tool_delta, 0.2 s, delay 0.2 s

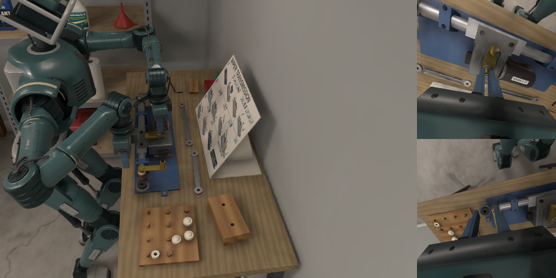R -225 775 801, 0 100 0, -13 0 99, 32. L -144 815 1017, 1 100 1, -27 0 96, 9. Base. Camera 928, 3 65 76, 100 -4 0

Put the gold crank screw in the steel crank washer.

L500500503501501519491 B500500500
